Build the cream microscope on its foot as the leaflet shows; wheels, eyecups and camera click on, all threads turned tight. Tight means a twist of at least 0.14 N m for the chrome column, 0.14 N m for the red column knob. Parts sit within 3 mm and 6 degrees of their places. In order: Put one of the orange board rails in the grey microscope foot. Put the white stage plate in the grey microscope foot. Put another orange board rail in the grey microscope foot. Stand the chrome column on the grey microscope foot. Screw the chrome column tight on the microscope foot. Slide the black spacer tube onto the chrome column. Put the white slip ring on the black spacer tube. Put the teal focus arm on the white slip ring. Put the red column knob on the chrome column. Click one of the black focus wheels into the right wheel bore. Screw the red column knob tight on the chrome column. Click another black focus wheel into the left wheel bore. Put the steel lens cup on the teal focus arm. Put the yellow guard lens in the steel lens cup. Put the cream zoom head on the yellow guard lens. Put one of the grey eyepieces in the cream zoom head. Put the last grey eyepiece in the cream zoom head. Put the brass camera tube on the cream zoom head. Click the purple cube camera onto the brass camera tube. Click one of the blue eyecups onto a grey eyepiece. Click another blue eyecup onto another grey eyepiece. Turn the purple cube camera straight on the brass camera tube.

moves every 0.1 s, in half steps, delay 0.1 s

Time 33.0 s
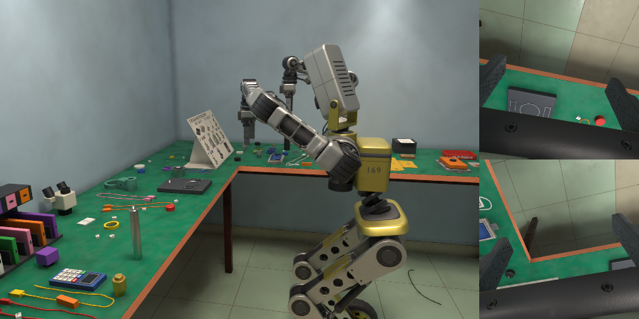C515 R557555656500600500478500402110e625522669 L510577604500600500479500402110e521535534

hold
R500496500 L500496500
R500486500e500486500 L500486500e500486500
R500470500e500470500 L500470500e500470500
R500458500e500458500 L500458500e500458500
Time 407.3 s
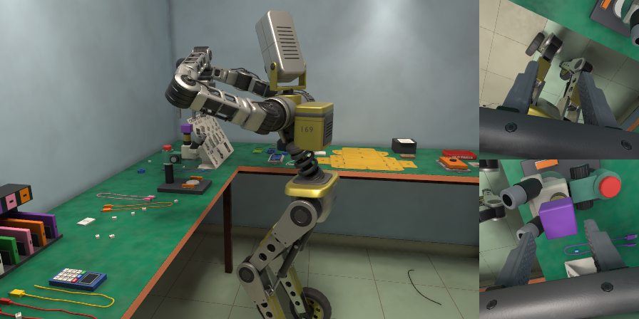C515 R443551629497600500402497521054e504516664 L466546583500600500503500600044e458518517

R500474500
hold
hold
hold
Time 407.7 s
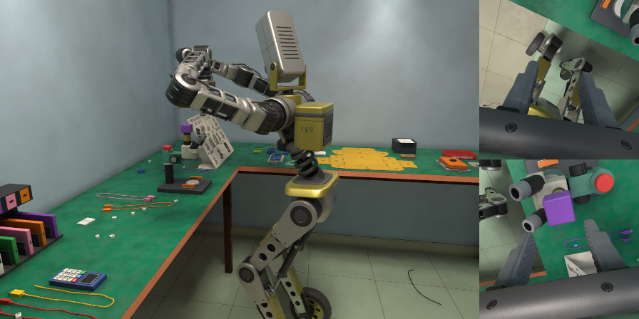C515 R443546629498600501402498521054e504514662 L466546583500600500503500600044e458518517

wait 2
B501500494
B504500484
B509500472
B512499461
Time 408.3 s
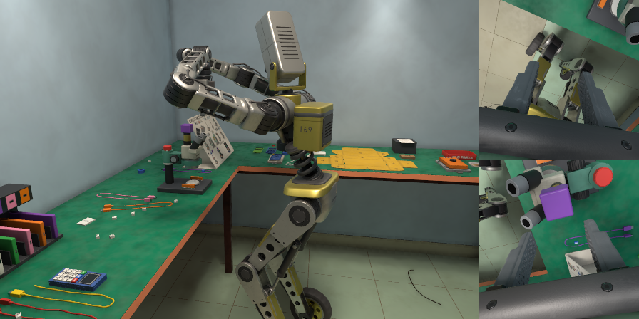C515 R444546634498600501403497525054e506514665 L465546588500600500507500600044e453519522

B515499451
R501500503 L501500503 B518499442
B520499435
B521499429
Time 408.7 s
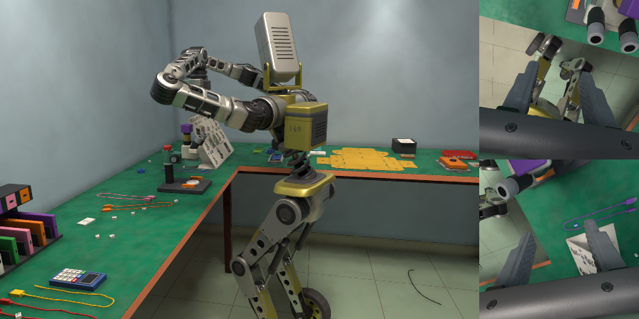C515 R446546657498600501409497541054e512514676 L459547608500600500524500597044e436518545

R502500501 B523499425
B524498422
B524498421
B523498422
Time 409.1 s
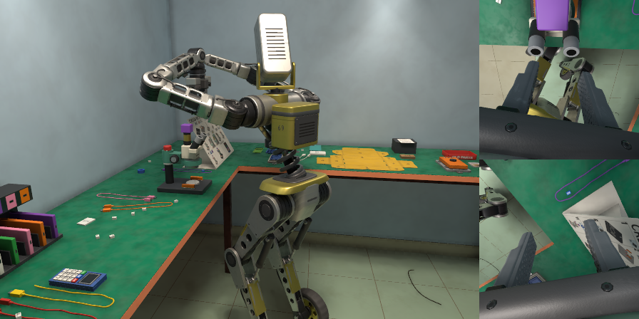C515 R455546686498600501421498561054e525514690 L456547636500600500546500589044e420518580

B522498425
B521499429
B520499436
B518499443
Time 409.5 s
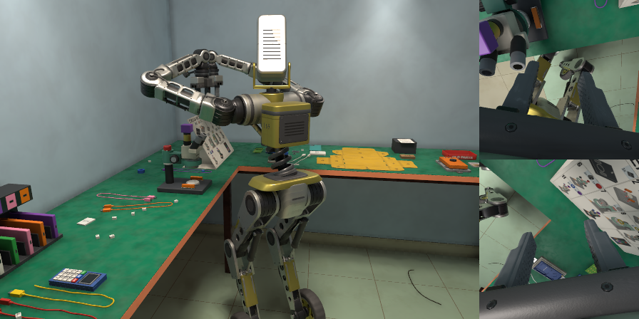C515 R470546711498600502435498576054e538514700 L460547661500600500564500577044e413518614

B515499452
B511500462
B508500473
R497500498 B504500485
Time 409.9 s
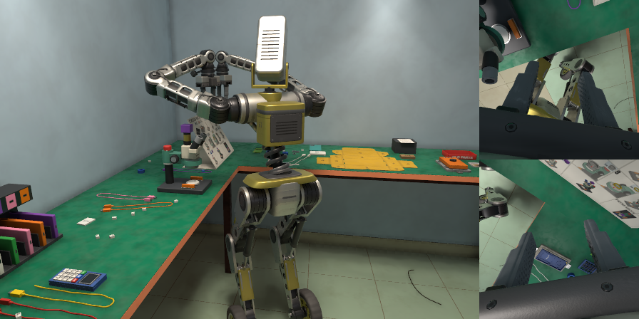C515 R480546723499600502445498583054e547514704 L464547675500600500572500569044e412518634

R497500498 L499500497
hold
hold
hold
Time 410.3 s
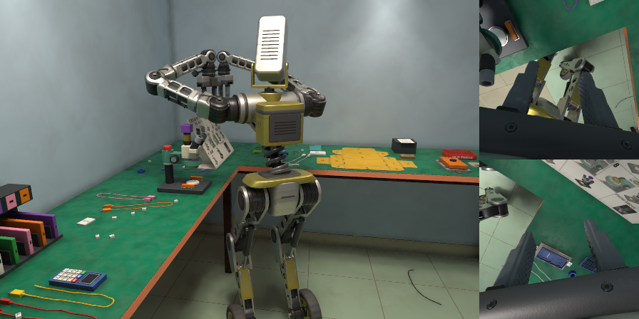C515 R480546723499600502446498584054e547514704 L465547675500600500573500568044e412519635

hold
hold
L477518503500496500540
L453536510500492500540
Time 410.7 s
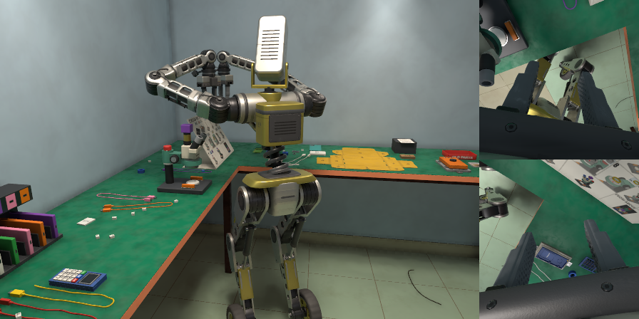C515 R481546723499600502446497584054e547514704 L463548675500600500572500569046e411520634

L428554514500488500540
L415566515500484500533
L408572516500482500500
L407572518500484500500
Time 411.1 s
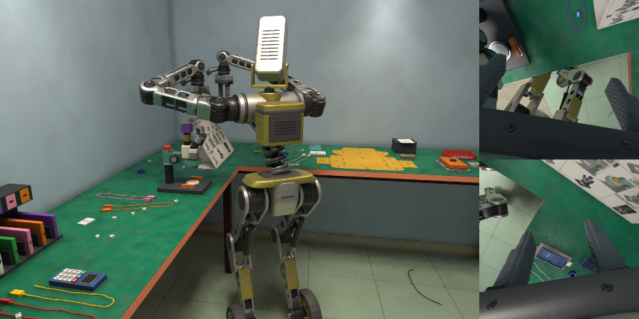C515 R480546723499600502446497584054e547514704 L446561679500600500564500577110e406531624

L407570518502484501500
L407570518502484501500
L408572516502484501500
L407572518499482502500
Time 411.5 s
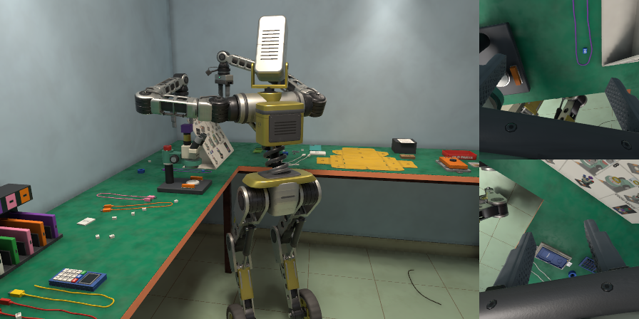C515 R480546723499600502446497584054e547514704 L426577682500600500555500584110e404539615

L407572518499482502500e499514486
L408570519502484501500e500508493
L408570519502484501500
L407570518502484501500
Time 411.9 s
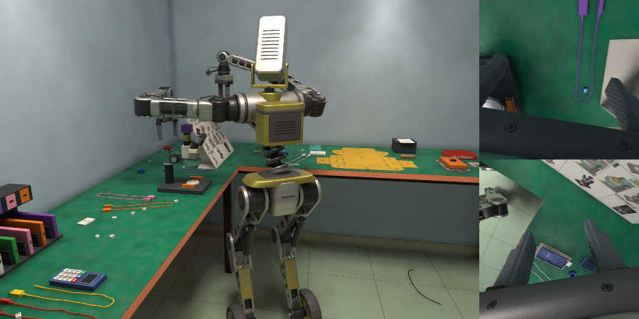C515 R480546723499600502446497584054e547514704 L406592685500600499544500590110e403542614

L407572520502484501500
L407570520502484501500
L407570520502482501500
L409570521502482501500
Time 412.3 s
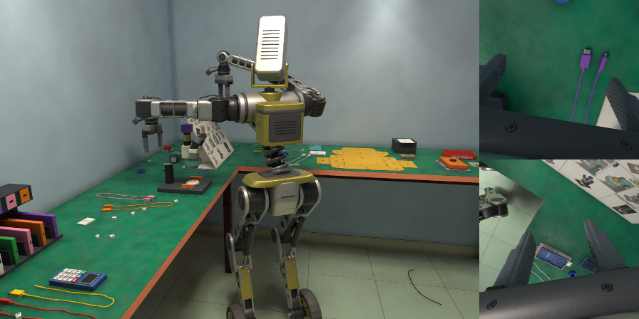C515 R480546723499600502446497584054e547514704 L386608689500600499532500595110e404545620

L415566520502484501500
L424558519502486501500
L445542515502490501500
L467524513502494501500
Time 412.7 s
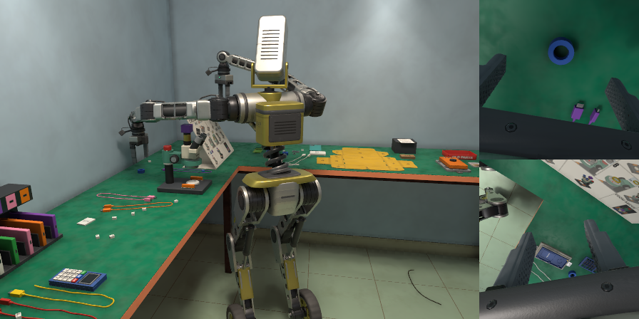C515 R480546724499600502446497584054e547514704 L370620691500600499522501597110e406550631

L488510509
L497502505
hold
hold
hold
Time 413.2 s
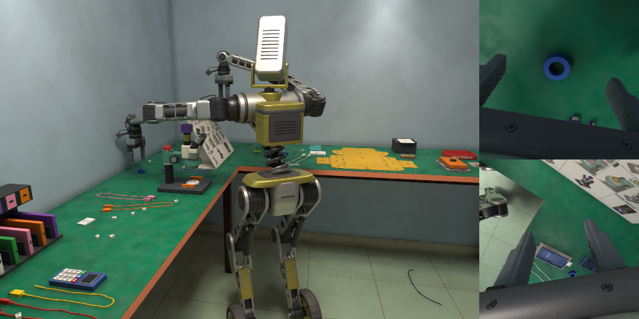C515 R480546724499600502446498584054e547514704 L368622692500600500521500598110e406551633

hold
L513522498500500500460e499500495
L522544494500500500460e498506492
L519550495500500500460
L511544497500500500482
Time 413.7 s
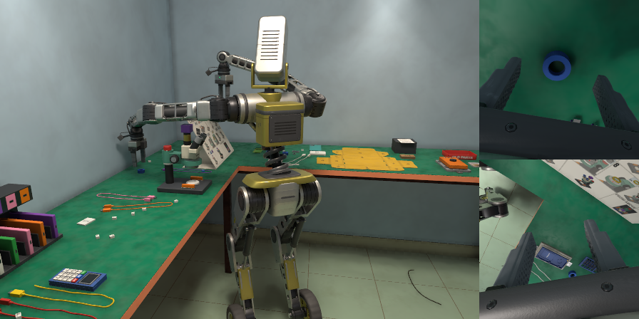C515 R480546723499600502445498584054e547514704 L371627692500600500521500598070e406552632

L504534500
L500522500
L500512500
hold
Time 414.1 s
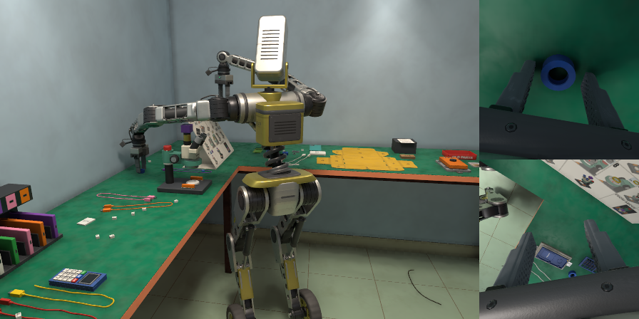C515 R480546724499600502446498584054e547514704 L371634692500600500521500598052e407555634

L500500500
L500498500500500500460
L500500500500500500460
L500500500500500500460
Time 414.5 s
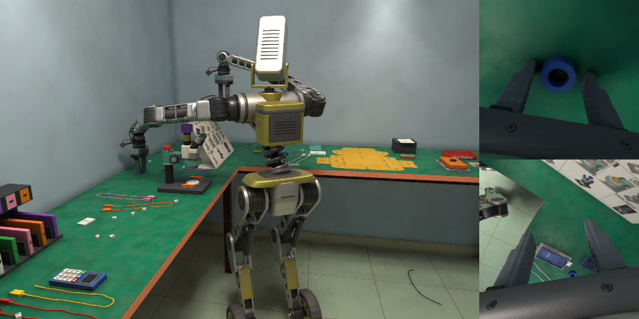C515 R480546723499600502446498584054e547514704 L372634692500600500521500598035e407555634

hold
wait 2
R521518512500500500540 L500476500
R543538525500502500540 L500456500
R565554540500502500540 L500464500
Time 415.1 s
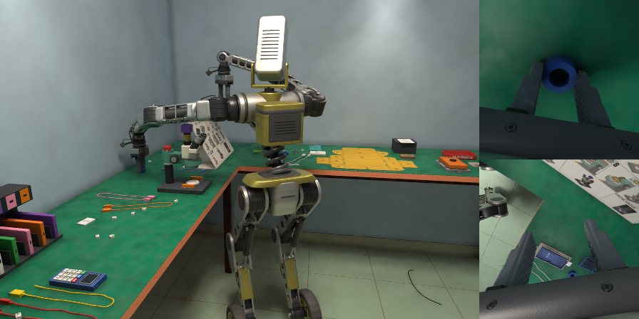C515 R483549725499600502446497584078e552516708 L371631692500600500521500598034e406553632

R575564546498502499517
R582572550498502499500
R584574551498504499500e588534532 L500500500
R585572549e583534525 L500498500
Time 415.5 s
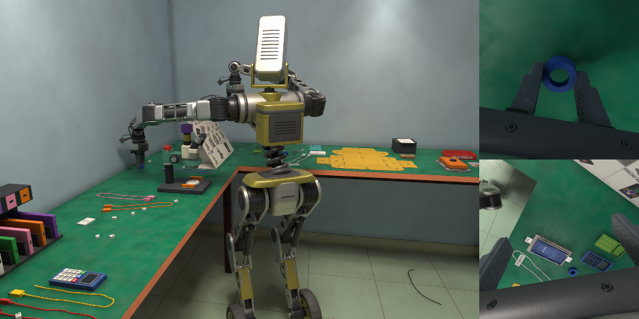C515 R499563735499600502447498585110e571524717 L371628692500600500521500598034e406552632

R583570548500502500500e581540519
R582572550500502500500e575540513
R582572550498502499500
R582572550498504499500
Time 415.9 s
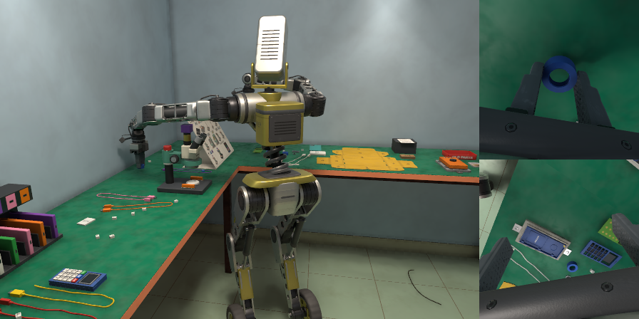C515 R517579746499600501449498586110e587533720 L371628692500600500521500598034e406552632

R582572550
R584572551500502500500
R584572551501502498500
R582570550501504498500e547528490
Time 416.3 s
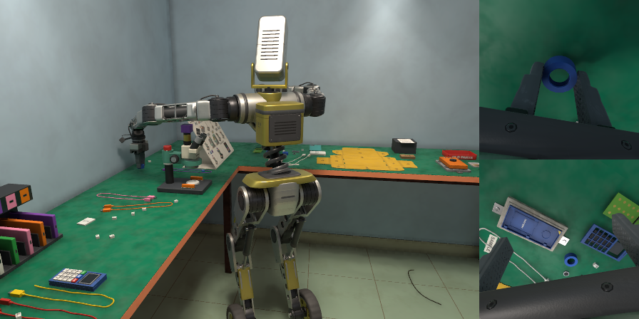C515 R535594757499600501450499587110e599541720 L371628692500600500521500598034e406552632

R582570550e536528493
R582572550500502500500e533526491
R583572548498502499500
R578566545500504500500
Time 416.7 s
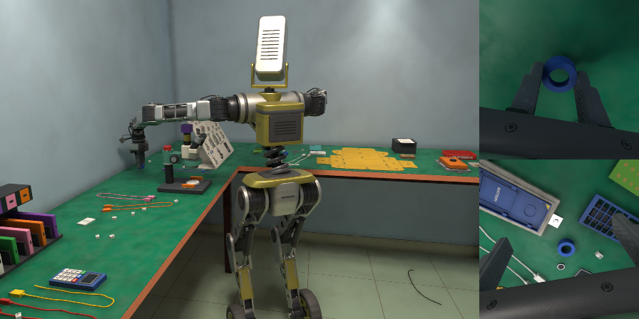C515 R553610767500600500452500588110e606547718 L371628692500600500521500598034e406552632

R568560542
R549542531
R528524519
R512510507
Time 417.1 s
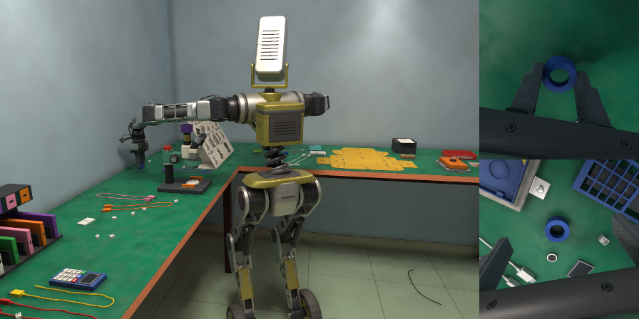C515 R566621775500600500453500588110e608552717 L371628692500600500521500598034e406552632

R503504502
hold
hold
hold
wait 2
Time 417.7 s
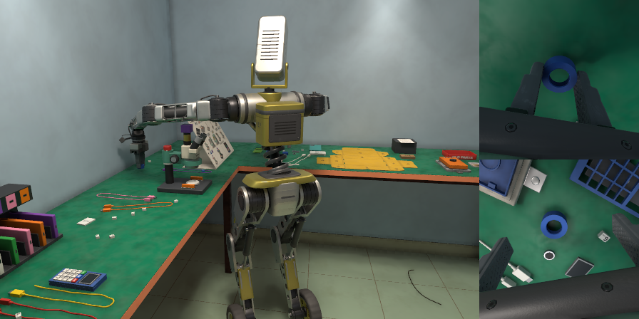C515 R567622776500600500453499588110e608553717 L371628692500600500521500598034e406552632

R497498501
hold
hold
hold
R513522498498502499460
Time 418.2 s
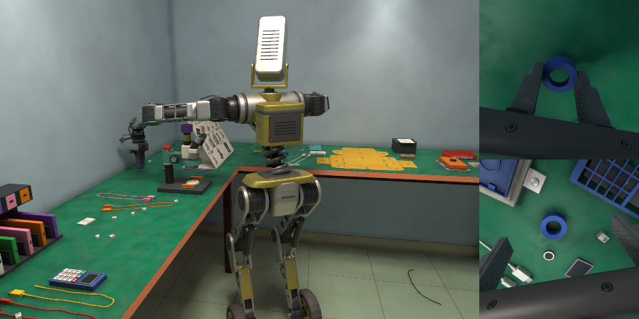C515 R567622776500600501453499588110e607552717 L371628692500600500521500598034e406552632

R522544494498502499460
R519552495500500500460
R511544497500500500482
R503532499
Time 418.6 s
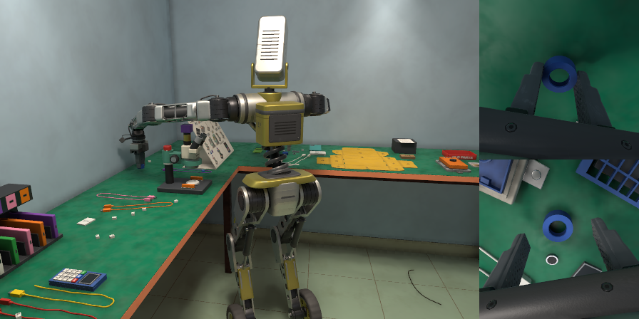C515 R570630775500600500454500589052e608557717 L371628692500600500521500598034e406552632

R500522500
R500512500
hold
hold
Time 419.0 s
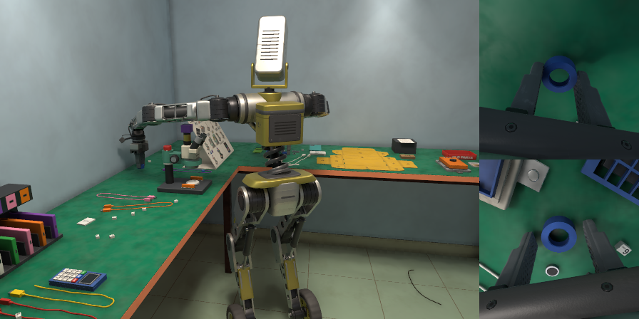C515 R571634775500600500454500589052e607558717 L371628692500600500521500598034e406552632

R500500500500500500460
R500500500500500500460
R500500500500500500465
hold
